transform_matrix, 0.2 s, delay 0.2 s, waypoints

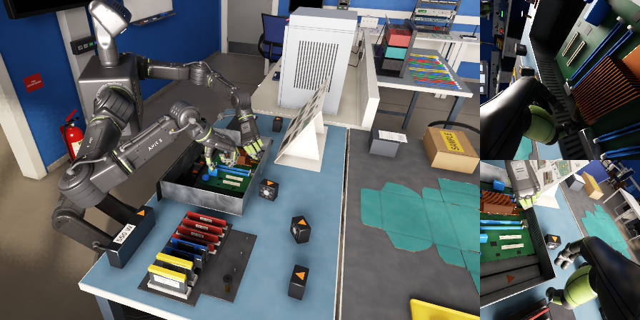R 352 -401 193, 1 0 -100, 97 26 1, 39, tips 15 20 125, 23 74 125, 6 74 125, -10 40 66, -21 40 59. L 530 -180 73, 49 -9 -87, 35 93 10, 10, tips 15 -29 125, 15 -64 126, 6 -44 75, -10 -41 66, -21 -39 60. Base. Camera 225 -1188 745, 19 81 -56, 98 -21 3
right matrix: -0.261 0.965 0.007 0.352 0.965 0.261 0.001 -0.401 -0.001 0.007 -1.000 0.193; gripper: 0.039; thumb: 0.015 0.020 0.125; index: 0.023 0.074 0.125; middle: 0.006 0.074 0.125; ring: -0.010 0.040 0.066; little: -0.021 0.040 0.059
left matrix: -0.799 0.353 0.487 0.530 0.358 0.930 -0.087 -0.180 -0.484 0.105 -0.869 0.073; gripper: 0.010; thumb: 0.015 -0.029 0.125; index: 0.015 -0.064 0.126; middle: 0.006 -0.044 0.075; ring: -0.010 -0.041 0.066; little: -0.021 -0.039 0.060
base: 0.000 0.000 0.000

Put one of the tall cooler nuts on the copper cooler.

right matrix: -0.264 0.964 0.013 0.352 0.965 0.264 -0.002 -0.401 -0.005 0.012 -1.000 0.193; gripper: 0.040; thumb: 0.015 0.019 0.125; index: 0.024 0.073 0.125; ring: -0.010 0.041 0.065
left matrix: -0.805 0.348 0.481 0.530 0.353 0.932 -0.085 -0.179 -0.477 0.101 -0.873 0.069; index: 0.015 -0.064 0.125; middle: 0.006 -0.044 0.074; little: -0.021 -0.038 0.059
base: 0.000 0.000 0.001
